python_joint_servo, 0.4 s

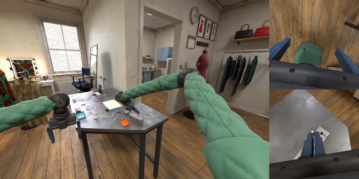R joints 116 41 -132 91 -90 106 -27, 804 -451 95, -27 -64 -72, -92 38 0, 5. L joints 89 35 -82 109 92 -98 75, 713 54 132, 0 0 -100, 0 -100 0, 110. Torso joints 548. Camera 146 -48 534, 83 -47 -29, -49 -87 0
right.servo_j([2.016, 0.723, -2.295, 1.590, -1.579, 1.844, -0.474])
right.gripper.move(0.005)
left.servo_j([1.561, 0.610, -1.425, 1.910, 1.602, -1.704, 1.301])
left.gripper.move(0.110)
torso.move(0.548)

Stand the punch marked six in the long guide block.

right.servo_j([2.014, 0.667, -2.341, 1.568, -1.583, 1.889, -0.467])
right.gripper.move(0.000)
left.servo_j([1.563, 0.610, -1.424, 1.911, 1.603, -1.706, 1.303])
torso.move(0.547)
